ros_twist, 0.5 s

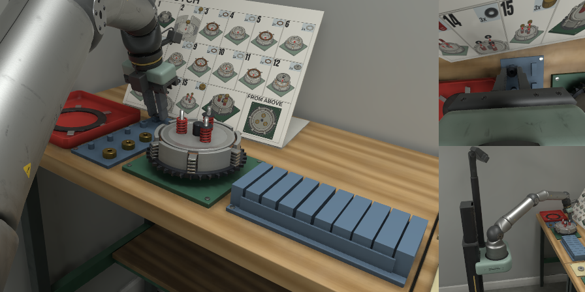R 705 367 21, 27 0 -96, 0 -100 0, 22. Camera 23 -224 372, 77 48 -43, 55 -83 7

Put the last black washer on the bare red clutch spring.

twist: {linear: {x: -0.028, y: -0.035, z: 0.163}, angular: {x: 0.00, y: 0.00, z: 0.00}}
gripper: {position: 0.000}
